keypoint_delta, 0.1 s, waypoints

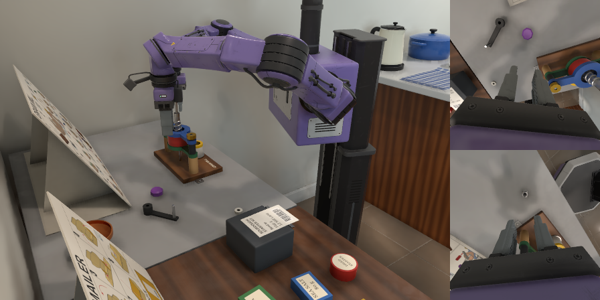R -196 469 1321, 0 100 0, 100 0 5, 33. L -165 399 958, -1 100 1, -6 -1 100, 29. Base. Camera 613, -1 44 90, 100 2 0

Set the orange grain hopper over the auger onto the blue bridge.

R502541514506500495496500507 L479495467489500490512500504 B500500500
